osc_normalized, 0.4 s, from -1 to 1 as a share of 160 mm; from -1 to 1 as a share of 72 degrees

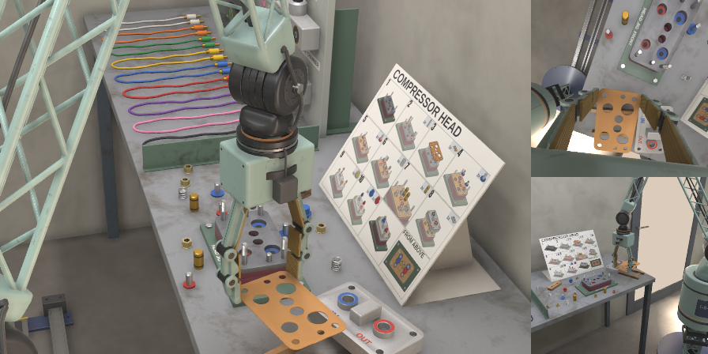R -11 -550 102, -2 1 -100, -42 -91 0, 103. Base. Camera -590 393 930, 45 -74 -50, -84 -54 3

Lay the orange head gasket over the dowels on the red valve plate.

[0.390, -0.439, 0.160, -0.002, 0.001, -0.083, -0.06, 0.000, 0.000, 0.000]
